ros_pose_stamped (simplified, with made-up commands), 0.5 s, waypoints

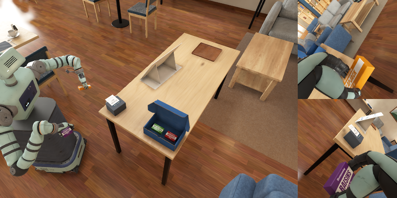R 427 -208 152, 0 0 -100, 65 76 0, 57, tips 13 3 105, 18 73 105, 4 73 106. L 428 206 154, 0 0 -100, -64 77 0, 31, tips 13 -17 104, 17 -60 105, 4 -60 106. Base. Camera 1000 -796 1195, -4 65 -76, 100 5 -1
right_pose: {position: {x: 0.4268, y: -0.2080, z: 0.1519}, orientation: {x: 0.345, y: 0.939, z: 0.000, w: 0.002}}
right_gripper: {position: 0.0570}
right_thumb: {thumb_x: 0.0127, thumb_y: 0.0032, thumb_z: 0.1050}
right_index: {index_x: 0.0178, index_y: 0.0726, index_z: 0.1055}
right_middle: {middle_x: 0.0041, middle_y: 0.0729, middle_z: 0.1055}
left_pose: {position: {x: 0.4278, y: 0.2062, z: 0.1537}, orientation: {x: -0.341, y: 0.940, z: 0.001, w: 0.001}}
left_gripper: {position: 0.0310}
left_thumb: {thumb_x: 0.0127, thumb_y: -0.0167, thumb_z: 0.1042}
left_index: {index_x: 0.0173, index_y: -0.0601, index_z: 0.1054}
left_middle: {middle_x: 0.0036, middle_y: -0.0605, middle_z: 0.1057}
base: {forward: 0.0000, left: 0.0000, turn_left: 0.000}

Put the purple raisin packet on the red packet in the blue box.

right_pose: {position: {x: 0.4269, y: -0.2073, z: 0.1522}, orientation: {x: 0.345, y: 0.939, z: -0.001, w: 0.002}}
right_gripper: {position: 0.0420}
right_thumb: {thumb_x: 0.0137, thumb_y: 0.0202, thumb_z: 0.1038}
right_index: {index_x: 0.0169, index_y: 0.0625, index_z: 0.1045}
right_middle: {middle_x: 0.0034, middle_y: 0.0660, middle_z: 0.1049}
left_pose: {position: {x: 0.4279, y: 0.2069, z: 0.1537}, orientation: {x: -0.341, y: 0.940, z: 0.000, w: 0.001}}
left_gripper: {position: 0.0163}
left_thumb: {thumb_x: 0.0137, thumb_y: -0.0326, thumb_z: 0.1012}
left_index: {index_x: 0.0176, index_y: -0.0504, index_z: 0.1030}
left_middle: {middle_x: 0.0037, middle_y: -0.0550, middle_z: 0.1043}
base: {forward: -0.0187, left: -0.0636, turn_left: 0.016}
